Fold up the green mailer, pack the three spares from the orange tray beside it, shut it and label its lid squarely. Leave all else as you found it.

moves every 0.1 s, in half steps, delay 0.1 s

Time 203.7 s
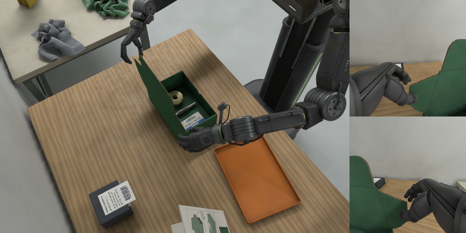C560 R449719441522570432409490460029t513518605i518559605m503559605r489560602l477559592e511700535 L496719361451570552579509561029t513482605i517441605m504440605r489441602l477435592e607702377

Rt500505500i500494500m500495500r500495500l500495500 Lt500496500i500505500m500504500r500505500l500503500
Rt500505500i500494500m500495500r500495500l500495500 Lt500495500i500505500m500504500r500505500l500503500
Rt500505500i500494500m500495500r500495500l500495500 Lt500495500i500505500m500504500r500505500l500504500
Rt500505500i500494500m500495500r500495500l500495500 Lt499495500i500505500m500504500r500505500l500505500
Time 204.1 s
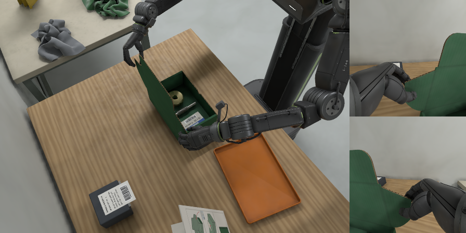C560 R450720440522570432409490460016t513523605i518552606m503553605r489553602l477553592e512701535 L496721363451570552579510561019t513477605i517447605m504445605r489447602l477439592e607703378

Rt500505500i500494500m500495500r500495500l500495500 Lt499495500i500505500m500504500r500505500l500505500
Rt500506500i500494500m500495500r500495500l500495500 Lt500495500i500506500m500504500r500505500l500506500
Rt500506500i500495500m500495500r500495500 Lt500495500i500506500m499504500r500505500l500506500
R504498501500502500500t500506500m500495500r500495500 L503498502500498500500t500495500i500505500m499504500r500505500l500506500
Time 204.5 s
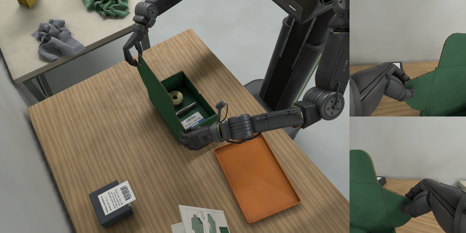C560 R450720440522570432409490460004t513530605i518545606m503546605r489547602l476546592e512701535 L496721363451570552579510561007t512471605i517453606m504450605r489453602l477445592e607703378

R510498503500512500500t500504498i499496498m500499499r500494500l501496500 L508500506500490500500t500495499m500505500l500506500
R516500505500522500500t501512495i499492497m500498498r500494499l500495500 L514500511500478500500t500500499i500502499m500505500r500501500l500506499
R525500506500532500500t502519492i499489496m501496497r501497498 L520500517500468500500t500497499i500504499m500501500r500501499l500506499
R531500508500540500500t502521491r501496498 L522500521499460502500t501489497i500506498m500500499r501502499l500507500
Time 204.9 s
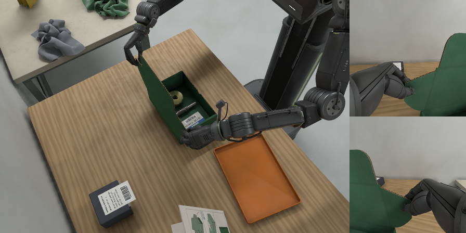C560 R451720440519570432407490464000t513531605i518543605m503544605r489543603l477542592e513702536 L496721364449570550576509564001t513469605i517456606m503455605r489457603l477453592e608704378

R534498508498546499500 L524500525500454500500t502481493i500508497m500502498
R535498506498548496500 L523498530503452500500t503478491i499511496m501504498r501503499
R538498503499548492500i498490496 L522498531508452496500i498512495
R540498500498546486500t503519492r502494497 L519498534514454495500r501505498
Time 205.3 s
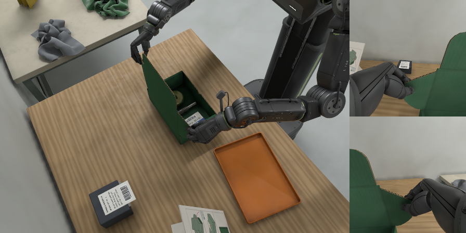C560 R455721442503571429401491487000t512532604i519542606m504544605r489544603l476540592e521709536 L500721366439571536559509580000t512467604i518457606m503455605r489456603l476460592e612711385

R542498497496544482500 L518498539518454493500m500504498
R546500495493544480500 L518500543521456496500
R552504491489544482500t503519492r501496498 L518504549520456500500
R557506490485544486500 L519508554520456507500
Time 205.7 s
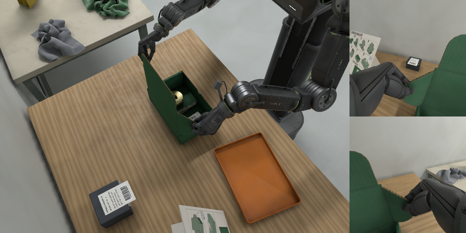C560 R460721442491570429401500511000t512532604i517543606m504543605r490542602l476540592e529716529 L503721371433570526537500593000t511467604i514457605m504456604r490457603l477460592e611718396

R558510489483544492500e572536457 L520512557516456512500e501530578
R557514488480542497500i499489495m500498499r500499499e570530467 L518514556512456517500e510524567
R554516488479542504500e562524477 L515518554507458520500i502513495m500502499r500502499e517520558
R552520487478540509500e566522479 L513520552504460525500e518518556
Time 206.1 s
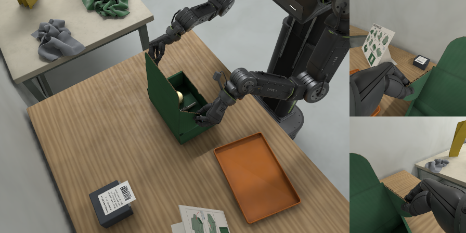C560 R468722441477564427407507535000t513532604i517544606m504543604r490541602l476540592e540722523 L506722379425564515513493599000t512468605i514457605m504457604r490458602l477460592e611723408

R551524488476538515500e565520486 L514524551500462527500e523516552
R549530492474534518500e560516497 L516530549496466532500e528514546
R548538499474524525500e549512522 L521538546491476536500e543510532
R546546505473514532500e540508540 L526546539486486539500e556508519
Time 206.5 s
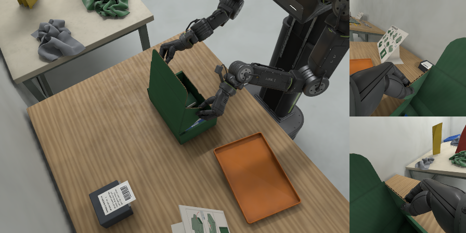C560 R475725440457552427416507554000t513533604i516545606m504544605r490542602l476540592e550726521 L508725386415552496491493599000t512467604i514456606m503456604r490458602l477460592e615726417

R543554512474506538500e540506547 L530554533480494540500e561506516
R539558514476502539500e540504543 L530560527478500539500e556504519
R533558512481498536500 L526558525479502534500e544502518
R527552510484496531500r500499500 L522552521483504530500t502480492i502515494m500502499r500501499
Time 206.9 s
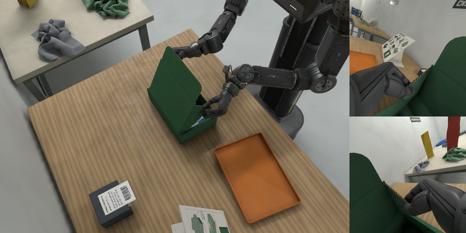C560 R481730442443534425420500560000t513533604i516545606m504544605r490542601l476540592e557727527 L512730389407534485484500599000t513467604i514456606m503456604r490458602l477460592e624727420

R518536506490496520500 L514538515487504520500
hold
Lt500480491i498512495
hold
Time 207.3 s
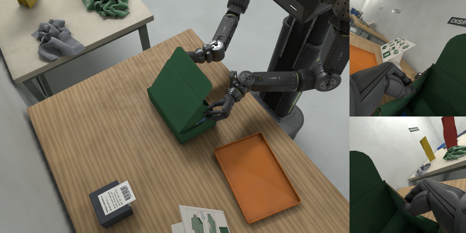C560 R484737444439517423421492561000t513533604i516545606m504544605r490542602l476540592e560727530 L516738391403517482483507598000t515468605i520456606m503456604r490459601l477460592e628727422

hold
Lt498481492
Lt499491497i498507498m500501500
L501498506t500501500i500501500m500501500
L502498507i500499500m500499500r500499500l500499500
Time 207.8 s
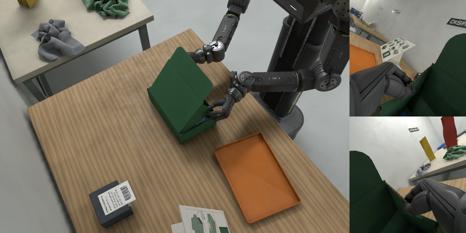C560 R484737444439517422421492560000t513533604i516545606m504545605r490542602l476540592e560727530 L516738392403517483484508598000t515467605i519454607m503455605r490459601l477460592e628727422

L504498505t500501500i501499500m500498500r500498500l500498500
L505498504t500501500i501498500m500498500r500497500l500497500
Rt501518492i500486494m500496498 L506498502t500502500i501495501m500497500r500497500l500496500
L506498502t499509499i501488498m500492500r500489501l500490500
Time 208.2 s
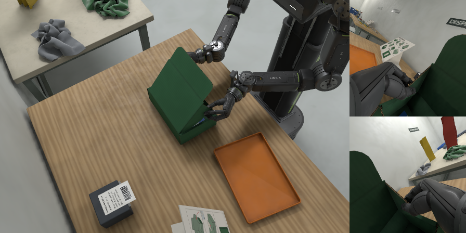C560 R484737444439517422421492560000t513533604i516545606m504544605r490542602l476540592e560727530 L516738392403517483484508598004t515470605i520453607m503453605r490457601l477458592e629727422

L506498502t499514499i499483496m500486500r500485501l499481500
L515498504t498517500i498482496m500483501r500482501l499481500
L529494504t499517500i498483499m500482500r500482501l499481500
L544490505t499518500i499485501m500482500r500481500l500482499
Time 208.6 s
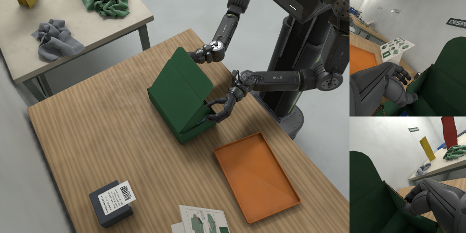C560 R484737444439517422421492560000t513533604i516545606m504544605r490542602l476540592e560727530 L517738393403517484485508599031t514482604i519437604m503440605r490442602l476441592e630727422

L551488506500502500500i499490501r500486500l501486498
L550478503496508495500r500491499
L540460497491516488500l501497499
L529444492485524484500r500498500
